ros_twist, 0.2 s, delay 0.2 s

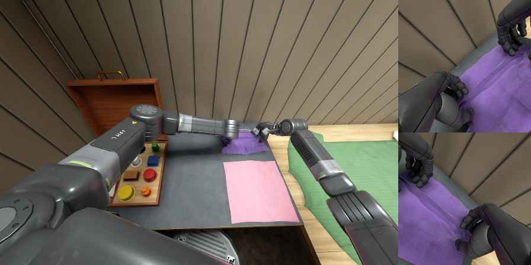R 625 -131 835, -1 5 -100, 86 51 2, 24, tips 16 28 124, 21 67 125, 4 69 125, -13 68 121, -27 69 109. L 569 22 834, 2 -5 -100, -98 -19 -1, 29, tips 15 -26 123, 21 -71 125, 4 -70 124, -13 -72 122, -28 -74 109. Base. Head 18 48. Camera 74 24 1429, 62 21 -75, 31 -95 0

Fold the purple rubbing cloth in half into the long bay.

right_twist: {linear: {x: 0.000, y: 0.000, z: 0.000}, angular: {x: 0.00, y: 0.00, z: 0.00}}
right_gripper: {position: 0.042}
right_thumb: {thumb_x: 0.000, thumb_y: -0.011, thumb_z: 0.000}
right_index: {index_x: 0.000, index_y: 0.007, index_z: 0.000}
right_middle: {middle_x: 0.000, middle_y: 0.008, middle_z: 0.001}
right_ring: {ring_x: 0.000, ring_y: 0.009, ring_z: 0.000}
right_little: {little_x: 0.000, little_y: 0.007, little_z: 0.000}
left_twist: {linear: {x: 0.000, y: 0.000, z: 0.000}, angular: {x: 0.00, y: 0.00, z: 0.00}}
left_gripper: {position: 0.047}
left_thumb: {thumb_x: 0.000, thumb_y: 0.012, thumb_z: 0.000}
left_index: {index_x: 0.000, index_y: -0.006, index_z: 0.000}
left_middle: {middle_x: 0.001, middle_y: -0.012, middle_z: 0.001}
left_ring: {ring_x: 0.000, ring_y: -0.005, ring_z: 0.000}
left_little: {little_x: 0.000, little_y: -0.006, little_z: 0.000}
cmd_vel: {linear: {x: 0.000, y: 0.000}, angular: {z: 0.00}}
head: {pan: 0.00, tilt: 0.00}
